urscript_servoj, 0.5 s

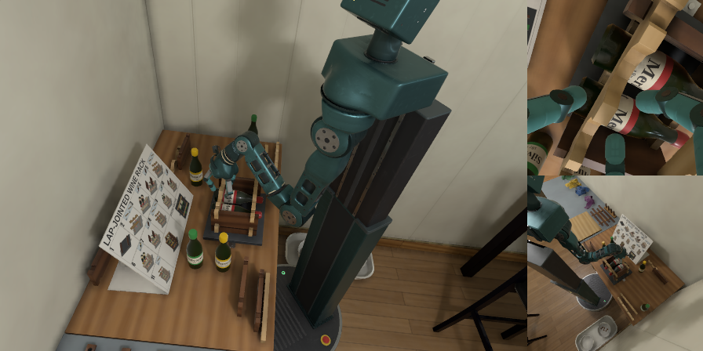R joints 69 2 127 21 -94 154, 236 -295 153, 0 0 -100, -83 56 0, 48, tips 0 -37 152, 25 15 151, -26 15 151. Torso joints 773. Base. Camera 568 420 1026, -40 -58 -71, -87 49 10
servoj([1.2017, 0.0360, 2.2092, 0.3711, -1.6364, 2.6809])
rq_move(173)
set_thumb([0.000, -0.037, 0.152])
set_index([0.025, 0.015, 0.151])
set_middle([-0.026, 0.015, 0.151])
set_torso([0.773])
set_base([0.000, 0.000, 0.0000])

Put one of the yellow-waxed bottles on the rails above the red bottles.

servoj([1.5081, 0.1756, 2.0681, 0.6639, -1.6418, 2.8284])
rq_move(91)
set_thumb([0.000, -0.056, 0.153])
set_index([0.047, 0.027, 0.152])
set_middle([-0.048, 0.027, 0.153])
